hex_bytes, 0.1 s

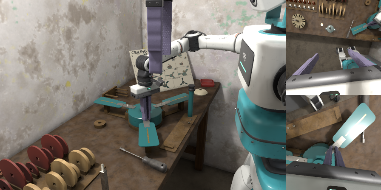R -1 538 939, 0 100 0, -81 0 -59, 10. L 35 133 489, 0 100 0, 22 0 98, 128. Base. Camera 626, -1 41 91, 100 3 0

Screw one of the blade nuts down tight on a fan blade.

8057FC8008027FDADCFFF800800800800800800000800800800
